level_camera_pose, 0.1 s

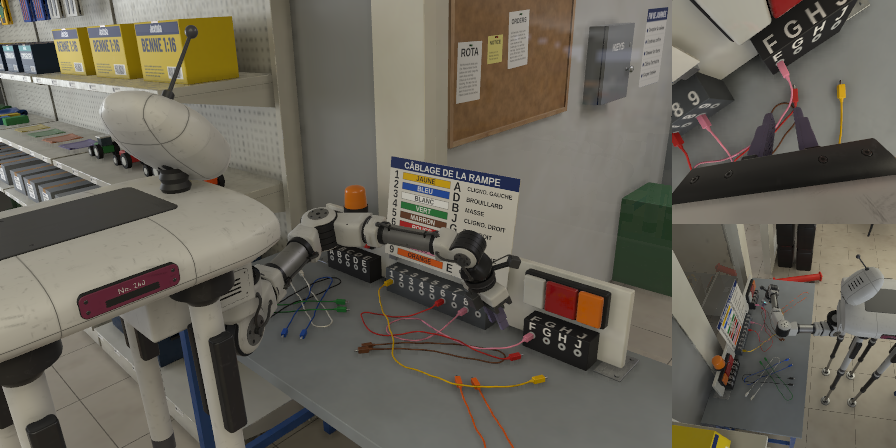R 339 692 1149, 38 91 18, 40 1 -92, 27. Base. Camera 800, -2 35 94, 100 6 0
R585673537538591518540501408027 B500500500

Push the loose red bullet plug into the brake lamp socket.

R588673533538591517538501408027
